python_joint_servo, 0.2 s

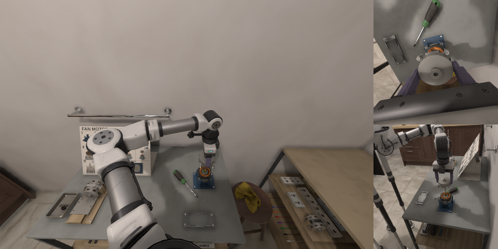R joints -30 98 87 115 81 89 19, 630 -212 209, 0 0 -100, 97 -26 0, 74. Torso joints 659. Base. Camera 256 -20 707, 79 -19 -58, -23 -97 0
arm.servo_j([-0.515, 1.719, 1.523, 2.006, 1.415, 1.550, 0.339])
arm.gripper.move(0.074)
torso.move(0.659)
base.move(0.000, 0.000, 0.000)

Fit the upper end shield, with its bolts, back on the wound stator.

arm.servo_j([-0.514, 1.718, 1.526, 2.004, 1.417, 1.548, 0.336])
arm.gripper.move(0.064)
